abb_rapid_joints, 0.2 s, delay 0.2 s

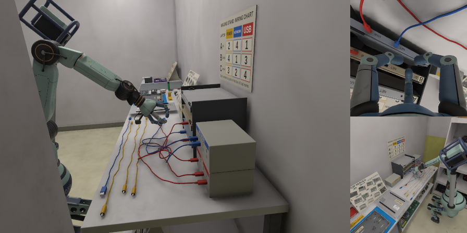R joints -5 -1 117 -61 6 -27, 572 32 105, 74 0 -67, 0 100 0, 27, tips 0 -21 133, 18 11 133, -19 11 132. Torso joints 48. Base. Camera 536 -974 448, 8 95 -31, 99 -10 -6
MoveAbsJ [-5.3,-1.5,117.3,-60.7,5.7,-26.9], vmax, fine, tool0;
g_MoveTo 26.8;
Set_thumb [0.0,-21.0,132.8];
Set_index [18.5,10.9,132.8];
Set_middle [-18.7,11.0,132.4];
Set_torso [48.0];
Set_base [0.0,0.0,0.0];

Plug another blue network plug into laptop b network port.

MoveAbsJ [-15.6,2.4,109.6,-26.9,19.1,-31.2], vmax, fine, tool0;
g_MoveTo 27.3;
Set_index [18.6,11.0,132.7];
Set_middle [-18.8,11.1,132.3];
Set_base [0.1,0.0,0.0];
